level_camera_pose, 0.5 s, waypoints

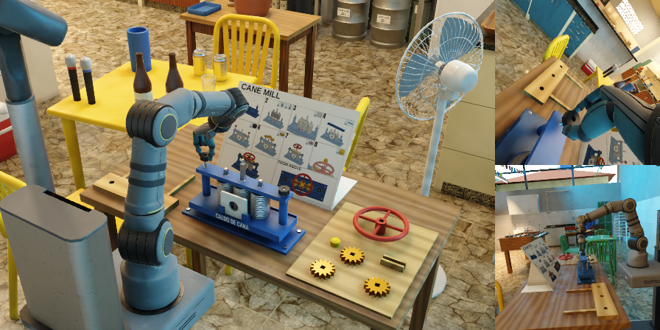R -123 809 1374, 1 100 0, -74 1 68, 16, tips 13 19 104, 13 56 105, 5 38 53. Base. Camera 985, 0 52 85, 100 0 0
R469702594501600500426501568016t500500500i500500500m500500500 B500500500

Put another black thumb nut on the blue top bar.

R469705594501600500426501568001t502511498i501490497
